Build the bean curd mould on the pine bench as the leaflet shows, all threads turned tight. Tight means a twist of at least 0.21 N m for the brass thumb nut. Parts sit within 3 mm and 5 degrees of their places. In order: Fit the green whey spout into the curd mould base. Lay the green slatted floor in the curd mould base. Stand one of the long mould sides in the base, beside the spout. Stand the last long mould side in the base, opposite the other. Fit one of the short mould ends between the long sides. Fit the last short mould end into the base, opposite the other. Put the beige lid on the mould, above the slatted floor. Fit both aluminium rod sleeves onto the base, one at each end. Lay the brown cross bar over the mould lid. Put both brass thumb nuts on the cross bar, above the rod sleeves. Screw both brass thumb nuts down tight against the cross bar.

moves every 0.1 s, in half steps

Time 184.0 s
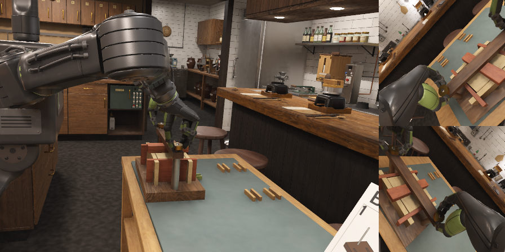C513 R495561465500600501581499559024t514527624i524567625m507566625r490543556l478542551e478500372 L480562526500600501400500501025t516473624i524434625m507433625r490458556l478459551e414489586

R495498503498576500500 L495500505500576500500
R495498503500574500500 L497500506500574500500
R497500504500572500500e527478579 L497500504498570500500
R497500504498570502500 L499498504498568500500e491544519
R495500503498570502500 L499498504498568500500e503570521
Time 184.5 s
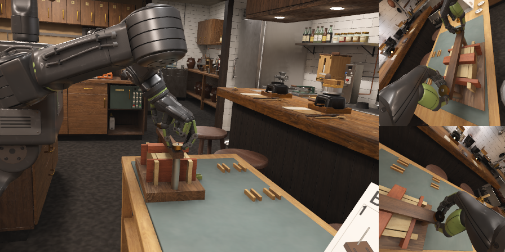C513 R495562466500600502600500496024t514527624i524566625m507566625r490543555l478542551e485495391 L479562527500600501422500563025t515473624i524434625m507432625r490457556l478458551e406496591

R497500504498574502500 L499500504498572502500e516582516
R497500504498578502500t505515496e512490581 L499498504500578500500e527572506
R497500504498582502500e502470583 L499498504500584500500
R497500504500588502500e490454583 L499500504498588502500
R497500504500588502500e483454576 L499498504498586502500
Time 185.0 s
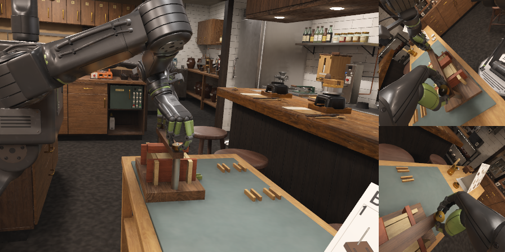C513 R495562466500600501570501429024t514527624i524566625m507566625r490543555l478542551e486488411 L479562527500600500486500599025t515472624i524433625m507432625r490457556l478458551e414510592

R497498504500584502500e484470564 L500498502500582500500
R497498506500558500500 L500498500500558500500
R497498504500524500500
R497498504500506502500
Rt506515496m499492497
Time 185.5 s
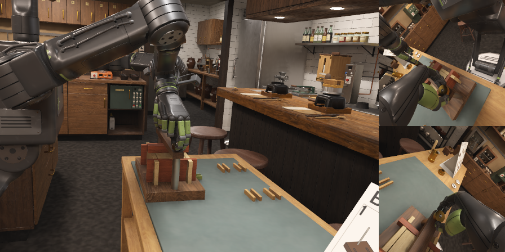C513 R495562466501600501543500410024t514527624i524567625m507566625r490543555l478542551e484484419 L479562527500600500519500598025t515472624i524433625m507432625r490457556l478458551e423512587

hold
R498498500500500500500 L498498500500502500500
hold
hold
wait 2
R500498502502504502500t502508498i499496499m500497499 L500498500502502500500t500494499i500504499m500504499
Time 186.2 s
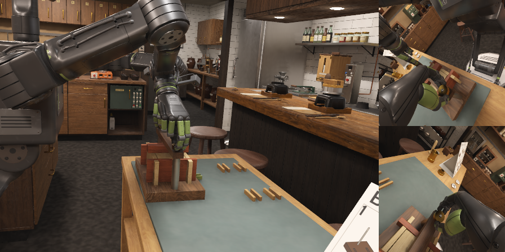C513 R495562466501600501543500410024t516527624i524567625m506565625r490543555l478542551e484484419 L479562527500600500520500598025t515472624i524433625m507432625r490457556l478458551e423512587

R499498504502502502500t499500500i500499500m500499500e493488509 L500498500502500500500t500499500i500500501m500501500
R499498504502474502500t500498500i500502500m500502500e486474502 L498498500500472500500t500502500i500498500m500498500
R497498504500438502500t501496500i500504500m500504500 L498500500500438500500t500503500i500497500m500496500
R496498501500418502500 L498498500500418500500
R496498499500412500500t500498500 L496498497500412500500e440480525
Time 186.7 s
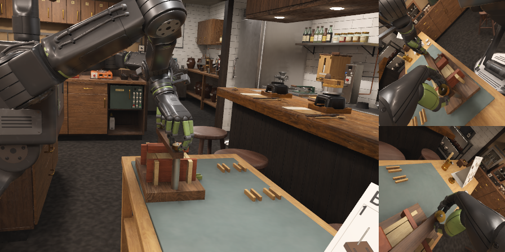C513 R495562466500600501572501431032t516523624i524571625m505570625r490543555l478542551e482480415 L479562528500600501482499598031t515475624i524430625m507428625r490457556l478458551e415511591

R496498497500414498500 L497496495500416498500m500501500
R499498496500420500500 L499496496500420500500m500501500e462466509
R501498496502424500500 L499498496500422500500
R500498498502426500500 L498498498500424500500
R498498498500426498500m500501500r500498502l500499502 L498498498500426500500
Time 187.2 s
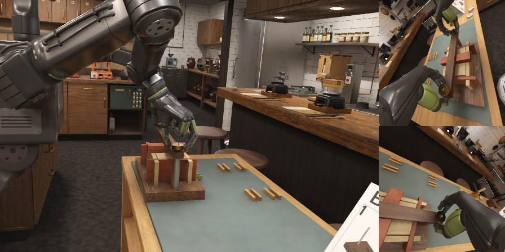C513 R495562466500600501600500498033t515522624i524571625m506570625r490543555l478542551e481482397 L479562527500600501421500561032t515476624i524429625m507429625r490457556l478458551e406503594

R498498498500426498500r500499503l500499503 L500498498500424500500e513492494
R498498498502422500500m501502500r500498507l501498506 L500498498500420500500
R501498496502418500500t500499500r500500505l501499504e474528419 L500498498500416500500i499500500
R501498496500420500500r500499503 L500498498500418498500
R498498498500422500500r500500502l500500502 L500496498500420498500
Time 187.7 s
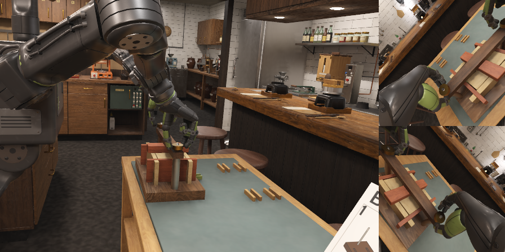C513 R495562466500600501576500565035t515522624i524571625m506572625r490541562l478540556e475488376 L479562527501600500400501492032t515476624i523429625m507429625r490457556l478458551e414500590

R498500500500426500500r500500502 L500498498500426500500t500501500r500501501l500501501
R500498500500430498500r500500502 L500498500500430500500r500503503e564476453
R500498500502434498500r500500502l501500501e504546476 L500498500500434500500t500502500i501499500r500502506l501502505
R500498500502434498500l501500501e513574478 L498498500502434500500l501501504
R498500498500430500500e522586491 L498498498502430500500r500500503
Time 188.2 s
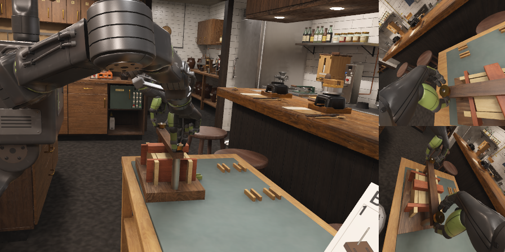C513 R496561466501600501522499597035t515522624i524571625m507572625r490541565l479540558e475498369 L480562527501600500425501434034t515478624i524429625m507429625r490460561l479460555e430495578

R498498498498426500500r500499501l500499501e525576506 L500498498500428500500r500500502l501501503
R498498498500420498500 L500498500500422500500r500500502e544478446
R498498502500412498500 L498500502500416502500r500500502l500501503e537452431
R497498504500410498500 L498498502500412500500r500500502e529446427
R497498504500416500500 L498496502500416498500r500500502e523462439
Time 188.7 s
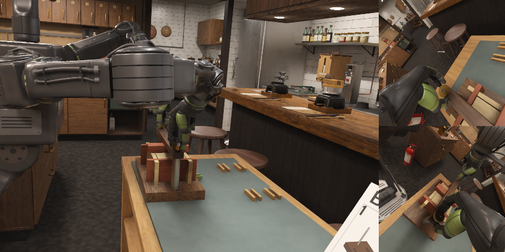C513 R496562466501600501450500587035t515522624i524571625m507572625r490540566l478539559e482511376 L480562527500600501489501401034t515478624i524428625m507429625r490460564l479462558e441487562

R498498502500442500500 L498496502500442500500r500500502l500499501
R496498501500474500500 L498498502500476500500
hold
R496498501
hold
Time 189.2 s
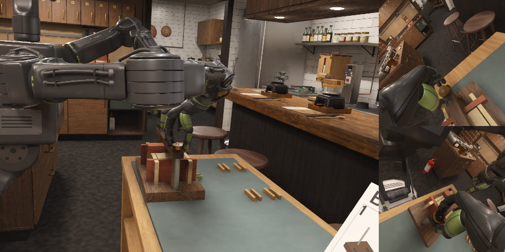C513 R496561466501600501429499571035t515522624i524571625m507572625r490540566l478539559e485512382 L480562527501600501515501401034t515478624i524428625m507429625r490460566l478461559e443485557

hold
Rt500504500i500495500m500495500 Lt500496500i500505500m500505500
hold
Ri500495500 Li500505500m500505500
Rt500503500i500500499m500495500 Lt500501500i500505500m500505500
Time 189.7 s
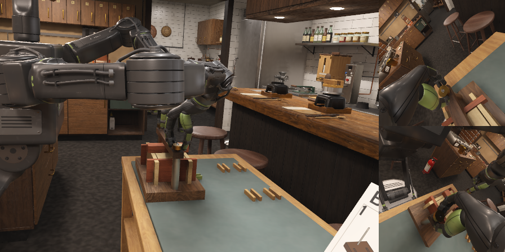C513 R496562466501600501429500571028t515525624i524568626m506568625r490540566l478539559e485512382 L480562527501600501515501401028t515476624i524433625m507432626r490460566l478461559e443485557

Rt500498500i500501500 Li500505500m500501500
Rt500501500i500498500m499500500 Lt500499500i499501500m500501499
Rt500507499i499495500m500498499r500500499l501500499 Lt501492499i499502499m500503498r500500499
Rt501510498i499493499m500496498r500500497l501501497 Lt501487498i499504499m499506498r500500497l501500497
R498498498500510500500t500506499i499496499m500497499 L496498499500508500500i499505498
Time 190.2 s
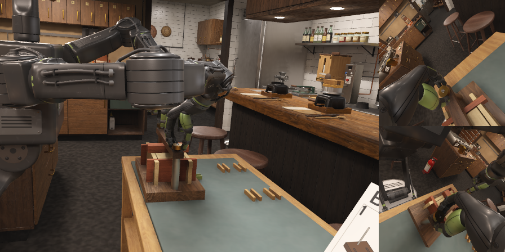C513 R496562466501600501430500571026t515526624i524567626m506567625r490540565l479539558e485512382 L480562527501600501515501401026t515475624i524435626m507434625r490460565l479461559e443485557

R496498497500540500500t501507498i500495498m500496498r500500497 L496498499498538500500i499506498m500507498r500500497
R494500497498568498500t501508498i499494498r500500497l501500498 L496498499498568502500r500500497l501500498
R494498497498584500500t502510498i499493498m500495498l501500498 L494498497500584500500m500506498r500500497l500500498e466488535
R494498497500586500500t503511497m500494498r500500497l500500498 L494500497500586500500t499489497r500500497l500500498
R496498499502584500500t504513497i499492498m500493498r500501497l500500498e469466463 L496498497500584500500t498487497i499507499m500507498r500500497l500500498
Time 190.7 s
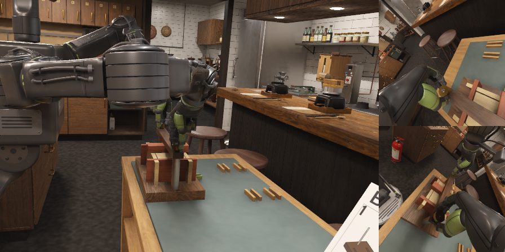C513 R496562466501600500480500598025t514527624i524567625m506567625r490540560l479540555e479510371 L480562527500600500458500409025t517474624i524435625m506434625r490460560l479461555e436483565

R494498499502580500500l500500498 L496498499500580500500t498486496i499508498m500508497l500499498
R494498499500578500500r500501497l500501498 L494500499500576500500t498486496i499509498m500509497r500499498l500499498e449506555
R494498501500574500500l500501498 L494500499498574500500r500499498l500499498
R494498501500572500500e503490507 L494500499498572502500
R494498501500576500500r500501499l500501499 L494500501500576502500r499499499l500499499
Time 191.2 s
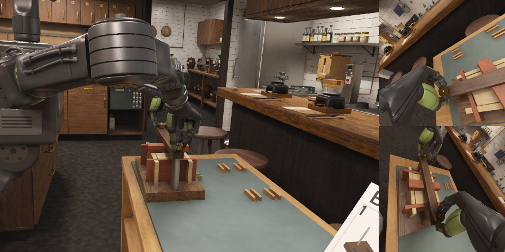C513 R495562465501600501547499588025t514527624i524567625m507566625r490541557l478541552e475502368 L480562526500600500409500458024t515473624i524435626m506434626r490459557l479459552e423486579

R494498501500582500500 L494500501500580500500e436526551
R494498501500584500500 L494500501498582500500
R494498501500580500500t504513497r500501499 L494500501498580500500r500498499
R494498501500578500500 L494500501498578502500
R494498501498574500500 L496500501498574502500
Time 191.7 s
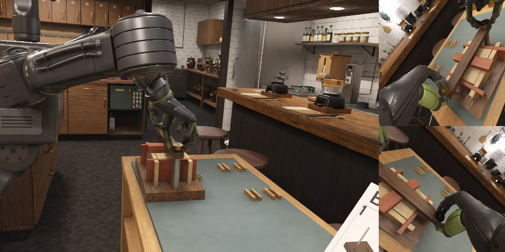C513 R495562465500600502594500534025t514527624i524567625m507566625r490542556l478542551e482499380 L479562526500600501405500530024t515473624i524435626m506433626r490457556l478458551e408493590

R496498501498572500500e526478581 L496500501498568500500
R496498501498570500500 L496500501498566500500e498552516
R496498501498572500500 L496500501500572502500e512578518
R495498503500576502500 L496500501500578502500e525580510
R495498503500582502500e506476580 L498500502500582502500
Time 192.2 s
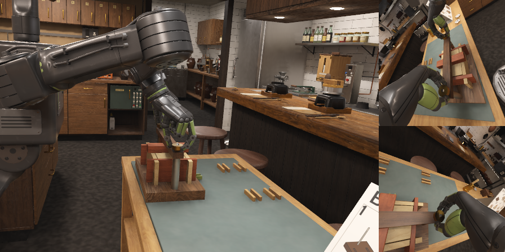C513 R495562465500600501595501468025t515527624i524567625m507566625r490543556l478542551e487495400 L479562527500600502443499582024t514474624i524435626m506434626r490457556l478458551e408507594

R495498503500586500500e491448586 L498500502500586502500
R495498503498588500500e482442582 L496498501498586502500
R497498504500586500500e483460570 L498498502498584500500
R497498504500570500500t504513497m499493498e486476551 L498498502500570500500
R498498502500538500500 L498498500500540500500
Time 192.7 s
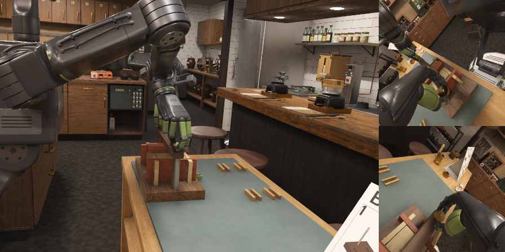C513 R495562466500600502548501412025t515527624i524567625m506566625r490543556l478542551e484484418 L479562527500600500514500599024t514474624i524436626m506434626r490457556l478458551e422512588

R496498501500512500500
hold
R498498502
R498498502500502500500t502508498i499494499m500497499 L498498500502500500500t501491498i499505499m500506498
R498498502500506500500t500501500i500499500m500499500 L498498500502506500500t500498500i500501500m500501500
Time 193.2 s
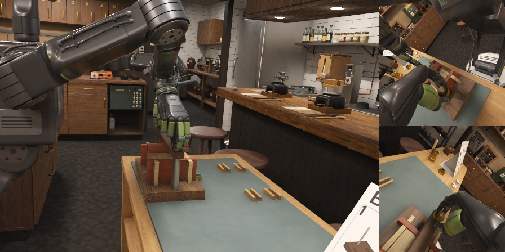C513 R495562466500600501543501410025t516527624i524567625m506566625r490543556l478542551e484484419 L479562527500600500520500598024t514474624i524436626m506434626r490457556l478458551e423513587

R498498502500494500500t500498500i500502500m500502500 L498498500500496500500t500502500i500498500m500498500
R498498500502460500500t500496500i500503500m500504500 L498500500500462500500t500504500i500496500m500496500
R498498500502430500500i500503500e495488467 L496500499502430500500t500504500i500495500m500495500
R498498498500416500500t500498500 L496498499502414498500m500497500
R496498497500414500500 L498496498500412498500t500501500
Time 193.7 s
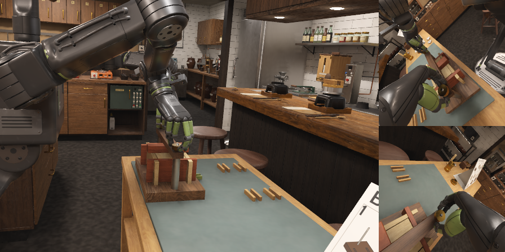C513 R495562466500600501576501435033t516523624i524571626m505570625r490543556l478542551e483482413 L479562527500600502479498598034t514479624i524430626m506428626r490457556l478458551e415511592

R499498496500416498500 L499496496498416500500t500499500e453474515
R501498496500420498500 L501496496500420500500
R501498496500424500500i500499500e489504428 L501498496500422500500e478464501
R498498498502426500500m500501500r500500501l500500501 L499498496500424500500i500498500m500499500r500500501l500500501
R498498498502428500500r500499502 L499498496500426500500r500503503e502488498
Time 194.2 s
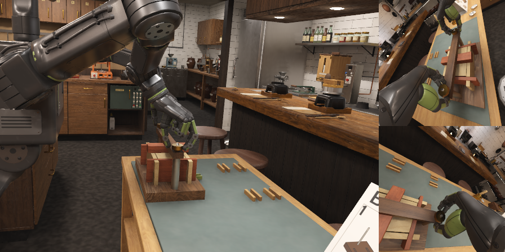C513 R495562466500600501600500503033t516523624i524571626m506571625r490543556l478542551e481483394 L479562527500600501418499558034t514478624i524429626m506428626r490457556l478458551e406503594

R498498498500422500500t500499500r500499504 L498498498500422500500m500500499r500502506l501502505
R500498498500416498500i500501500l501498504e476526416 L500498498500414500500t501500500r500501504l500501503
R499498496500418498500m501500500r500499506l500499503 L502496498500414498500i499500500r500500503
R499498496500422500500l501498505e472512441 L502496498500420498500r500500502l500500502
R498500498500424500500r499500504l501499504 L500498498500424500500l500500503
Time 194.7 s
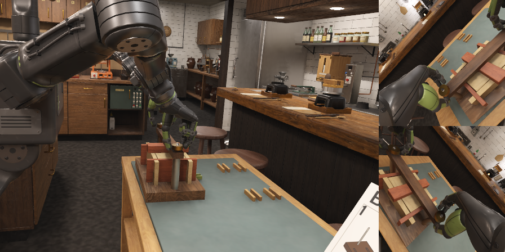C513 R495562465500600500572500569034t515522624i524572626m506572625r490541563l478540556e475489375 L479562527500600500401500488035t515478624i524428626m506428625r490459562l478460555e416500589

R500498500502428500500r500500502l501499504e485506476 L498498500502428500500r500500502l501500502
R500496502502434500500r500500502l500500502e497524479 L500498500502432500500r500500502l500500502
R502496500502436498500e507554477 L500498500500436500500r500500502
R500500500500432498500e517576480 L498500498500434500500r500500502
R498500498498428498500i499500500e523584493 L498498498500430500500l501501501
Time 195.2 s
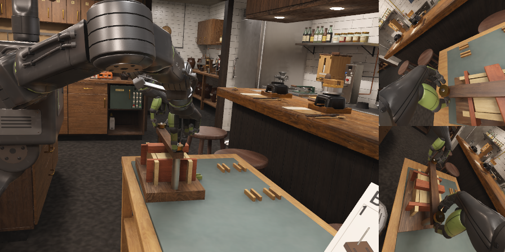C513 R495562466501600501518499598034t515522624i524572626m506572625r490541565l478539559e475499369 L480562527500600500427500431035t515478624i523428626m506428625r490459565l478460559e431496578

R496500497500424500500e527574510 L498498500500426500500e548486447
R498498500500418500500 L498498502500418500500e542458433
R498496502500412498500 L498498502500412500500e535444426
R497498504500412498500 L498498502500414500500e527450429
R498500502500422500500 L498498502500422500500e519460438
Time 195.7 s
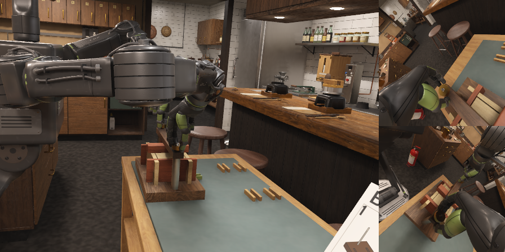C513 R496562465501600501446500584034t515522624i523572626m507572625r490541566l478539559e483511377 L480562526500600500494500400035t515478624i523428626m506428625r490459566l479461559e441487561

R498498502500452500500 L498496502500452500500
R496496501500482498500 L498496502500484500500
R496498501
hold
hold
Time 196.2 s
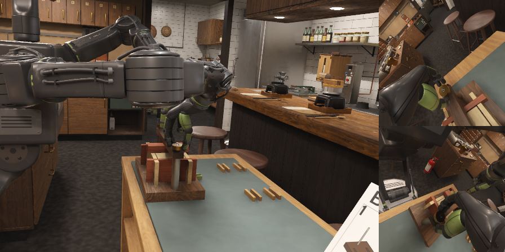C513 R495562466501600501429500570034t515522624i523572626m507572625r490541566l478539559e485511382 L480562526500600500516500401035t515478624i523428626m506428625r490459566l479461559e443484556

hold
Rt500504501i500494500m500495500 Lt500495500i500507499m500504500
hold
Rt500504500i500494500m500495500 Lm500504500
Rt499506500i500499500m500500499 Lt500499500i500499500m500504500
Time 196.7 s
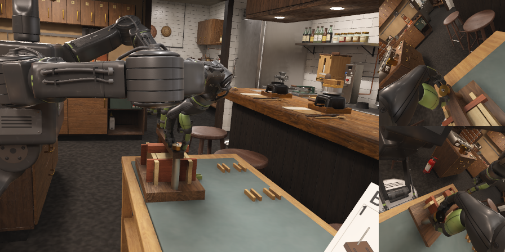C513 R496562466501600501429500571027t516525625i524567626m507568626r490541566l478539559e485511382 L480562527500600500515500401027t515475625i524433625m506432625r490459566l479461559e443484556

Rt500504499i500497499m500498499 Lt500501500i500499500m500504500
Rt500509498i500495499m500495499r500500499l500500499 Lt500497499i500502500m500501500
Rt501514496i499491498m499492498r500500497l501500497 Lt500491498i499505499m500503499r500500498l500500498
Rt501516495i499490497m499491497 Lr500500497
R498498500500518502500t501517495r500500497 L498500500500518500500t501490498i499505499m500504498l501500497e494492501
R500498502500550502500i499490497r500500497l501501498 L498500502500548498500t501490498m500505498r500500497
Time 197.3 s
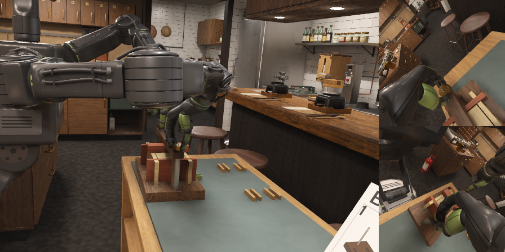C513 R496562466501600501437500577024t515528624i524566625m506566625r490541562l479539556e485511381 L480562527500600500506500400025t515473624i523433625m506433625r490460563l479461557e442483556

R500496502500574500500l501501498 L498498502500574498500r500500497l501499498
R498496502502584500500t502516496r500500497l500500498 L498498502500586500500t500489498l500500498
R498498502502586500500l500500498e466476455 L500498502500586500500r500500497l500500498e461494547
R498498502500580500500r500501497l500500498e472462470 L498500502500580500500l500500498
R498496502500576500500 L498500502500574500500t500489497r500499497l500499498
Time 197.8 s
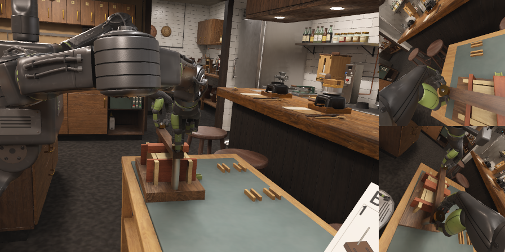C513 R496562466501600501505499600024t515527624i525566625m506566625r490541558l479540553e477506369 L480562526501600501436501423025t515473624i523433625m506433625r490460559l479460554e433481567

R498496502500574500500r499501498l500501498e485464494 L498500502500572500500
R497498504502572500500 L498500502498570500500r500499498l500499498
R497498504500570500500e503492509 L498500502498570500500t501488497i500506498m500505498e443518554
R498496502500576502500t503517496i498491498r500501499l500501499 L498500502500574500500r499499499l500499499
R498498502500582500500 L496500501500578500500t500490498i500504499m500504499r499499499l500499499
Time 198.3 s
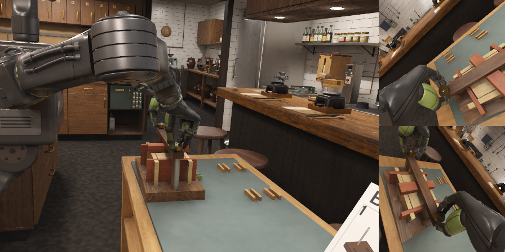C513 R495562466500600502566499575023t514527624i524566625m506566625r490542556l478541551e476501369 L480562527500600500402500480025t515473624i524434625m506433625r490458557l478459551e418486582

R498498502500582500500 L496498501500580500500t500489497i499505499e439524543
R498498502500578500500t505517495r500501499 L496500501500578500500r500499499
R498498502500576500500 L496500501500576500500t500487496i499507498m500506498
R498498502498572500500 L498500502498572500500t500486496i499508498m500507498
R498498502498570500500e526478581 L498498502498568500500e487540520
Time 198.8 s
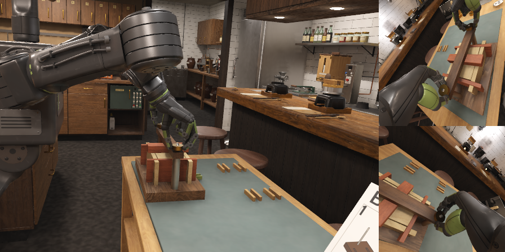C513 R495562466501600502599499515023t515527624i524565626m506566625r490543556l478542551e483497385 L479562527500600500412500547024t515472624i524433625m506433625r490457556l478458551e407491590

R498498502498568500500 L498498500500566500500e499560522
R498498502498570502500 L498500500500570500500e509574520
R498498502498576502500 L498498500500576500500e523582511
R498498502498582502500e510486582 L498498502500582500500
R495498503498586502500e496462584 L498500502500586500500e546544489
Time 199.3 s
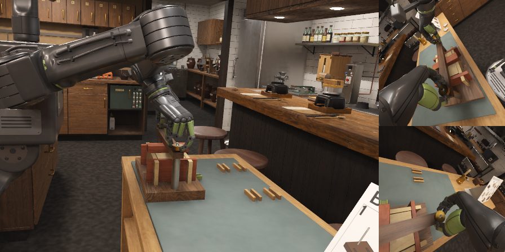C513 R495562466501600502586500449023t515527624i524566626m505566625r490543556l478542551e487493405 L479562527499600500462499592024t515472624i524433625m506433625r490457556l478458551e410509593

R495498503500588500500e486450583 L496498499500590498500
R495498503500586500500e481454574 L496498501500588500500
R497496504500574502500e486474555 L498498500500574500500t502488497i499507498
R497496504500544502500i498490497m501492498 L498498500500542500500t502490497m500506497
Lt502492498i499505499m500505498
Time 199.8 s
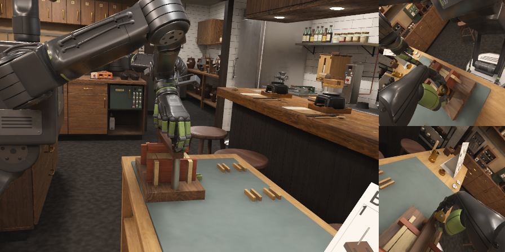C513 R495562466502600501543500410024t514528624i524566626m506567625r490543556l478542551e484484420 L479562527500600500520500598025t515473624i524434625m506433625r490457556l478458551e423514587

Lt501491498
Lt501489497i499506498m500506498
R498498500500500500500 Lt502488497i499507498
hold
Rt506517496
hold
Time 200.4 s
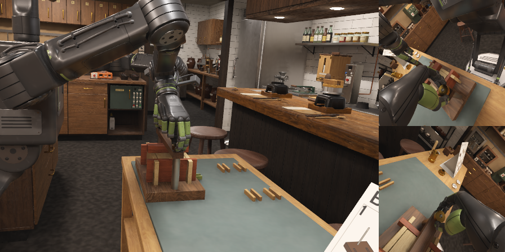C513 R495562466502600501543500410024t515527624i524566626m506566626r490543556l478542551e484484420 L479562527500600500520500598025t515473624i524434625m506432625r490457556l478458551e424514587

Rt504513497i498492498m500494498 Lt501491498i499505499m500505499
R497498504500504502500t501504499i499497499m500498499e499498508 L496498501500504500500t500497500i500502500m500502500
R497498504500502502500t499499500i500501500m500501500e492488511 L496498501500502500500t500501500i500499500m500499500
R495498503500472502500t500497500i500503500m500503500e488476500 L498498500502472498500t500503500i500497500m500497500
R496498501500438502500t500495500i500505500m500505500 L496498499502436498500t501503500i500497500
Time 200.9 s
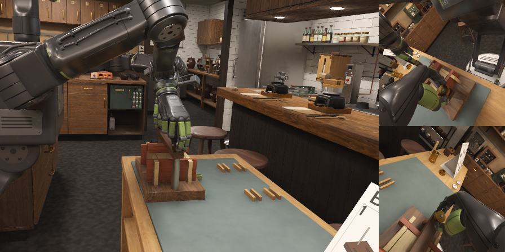C513 R495563466502600501549500413028t514525625i524568626m506569626r490543556l478542551e482481420 L479562527499600500514500599028t514474624i524432625m506431625r490457556l478458551e422513588

R494496501500418502500t500495500i500506500m500504500r500498504l500499504e499496453 L496498499502416498500
R496498497500412502500t500497500i500503500l500499503 L498500498500412500500
R499498496500414500500r500498507l501498506 L501498496500414500500e449476519
R501498496500418498500t501500500m500500499l500500503 L501496496500416500500m500501499e460464510
R501498496500422500500m500499500r500500504l500500503 L498496498500420498500
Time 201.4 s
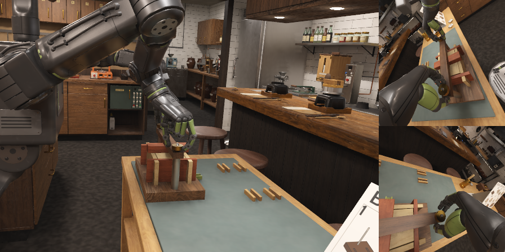C513 R495562466501600501596499472036t514521625i524572626m506573626r490541562l478540556e481480405 L479562527500600501440499580032t515476624i524430625m506429625r490457556l478458551e408508594

R498498498502424500500m500499500r500500502l500500502 L498498498500424500500
R498498498502426500500r500500502e486518419 L498498498500426500500e499468494
R498498498500426498500r500500502 L499498496500424500500
R500498498500422498500l501500501 L500498498500420500500i500500499e529472482
R498500498500422500500 L500498498500420500500
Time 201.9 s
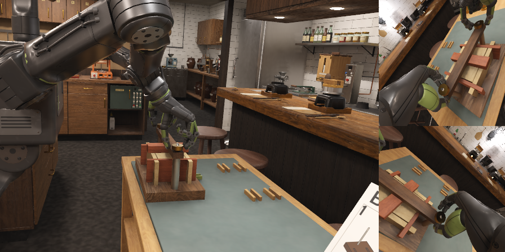C513 R495562466501600501591499541036t515521625i524572626m506572626r490541565l478540558e478486383 L479563527500600500402500522032t515477624i524430625m506429625r490457556l478458551e409500592

R500498498502424500500e475520436 L502496498500422498500
R501498496500426500500l500499501 L500498498500424498500
R500498498500428500500 L498498500500426500500t500501500i500500501r500500503l500501503e563474457
R498498500500432500500 L500498500500432500500i500499501r500501504
R500496500502436498500e504544476 L500496500500436500500r500502507l501502506
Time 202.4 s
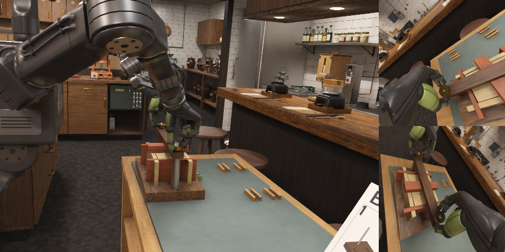C513 R495562466500600501546499589036t515521625i524572626m506572626r490541566l479539560e473489372 L480562527501600500410501456033t515477624i524429625m506429625r490458558l478459553e423494583

R500498500502436498500e514574476 L498498498500436500500t500501500m500499501l500501503
R498500498500432498500e522588489 L500500498502432500500r500500504l500500503
R498500500500426498500e526580504 L500500500502428500500r500500502l500500502
R498498500500420500500 L498498500500422500500r500500502e548490447
R498498502500414500500 L498498500498416500500e541476439
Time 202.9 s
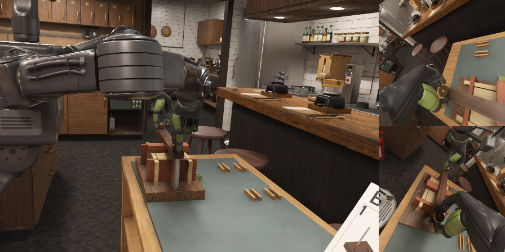C513 R496562466500600501483499599036t515521625i524572626m506572626r490541566l479539560e478508371 L480562527501600501456501410035t515478624i524429625m506428626r490459564l478460558e437492570

R497498504500412498500 L498498502500414500500r500500502l501500501e532462434
R496498501500414498500 L497498504500416500500e524458435
R496496501500434500500e527520549 L498496502500436500500
R498498502500468500500 L498496502500468500500r500501500l500501501
Le503500494
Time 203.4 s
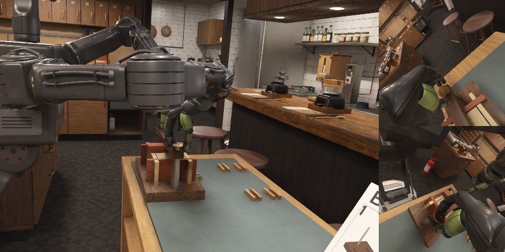C513 R496562466500600502429499570036t515521625i524572626m506572626r490541566l479539560e486513382 L480562527501600501516501401035t515478624i524429625m506428626r490459566l479460559e443485557

hold
L496498499
Rt500506500i500493500m500494500 Lt500496500i500505500m500506500
hold
Ri500493500m500494500 Li500506500m500506500
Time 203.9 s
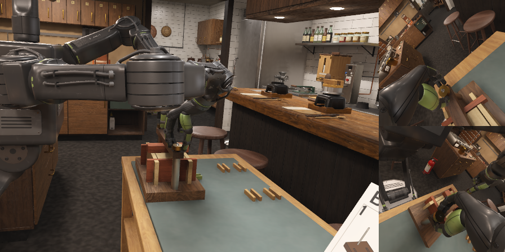C513 R496562466500600501429499570028t515525625i524568626m506568626r490541566l479539560e486513382 L480562527501600501516500401029t515476624i524432626m506432626r490460566l478461560e443485557

Rt500500499i500498500m500494500 Lt500501500i500506500
Rt500507498i499494498m500496498 Li500506500m500501499
Rt501519495i498489497m500492496r500500498l501501498 Lt501494499i499503499m500504498
R498498500t502523493i498488496m499491495r500500497 Lt502481495i498507497m500509496r500499498l501499498
Rl501500497 Lt503472492i498511496m499512496r500500497
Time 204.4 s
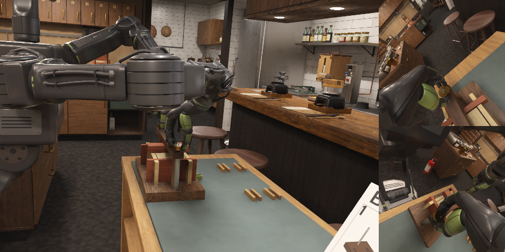C513 R496562466500600501429499571024t515527624i524566626m506565625r490541564l479540558e486513382 L480562527501600501516500401025t515475624i524435625m507434625r490460566l479461559e443485557

R498496500500514498500t502521494r500500497l500500497 L496498499500516500500t502474492m499512496r500500497l501500497
R496496499500540498500r500500497 L494496499500546500500i498512496m499513495r500500497l500500497
R496496499500562498500i498487497r500500497l500500498 L494496499500570498500t501475492i498513496r500500497
R496496499500572500500r500500497l501501498e471480453 L494496499500582500500t501473490i498514495m500514494r500500497l500500498e466488537
R496496499500576500500t504523493i498486496m500489496l501501498 L494496499500586500500t501472490i498515495r500500497l501499498
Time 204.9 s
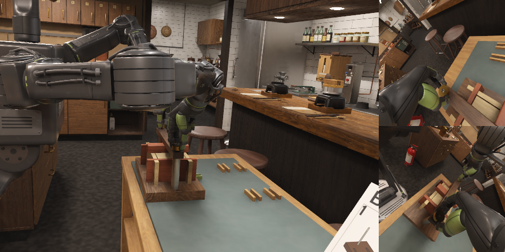C513 R496562466501600501462499593023t514527624i524566626m505565625r490540560l479540554e481511374 L480562527501600501471501404024t516473624i524435625m506434625r490460561l479460555e438483562

R496496499500578500500t504522493i498487496m500490496r500501497l500501498 L494496499500588500500l501499498
R494496499500578500500t504525492i498485495m500489496l500500498 L494496501498588500500r500499497l500499498e442506562
R494496501500576500500t505528490i498484495m500488495l500501498 L494498501498588500500
R494496501500572500500t505526491i498485495r499501498 L494498501500584500500
R496496501500570500500t506529489i497484494m500487494l500501499 L494498501500580500500t500473490r499499499l500499498e437522557
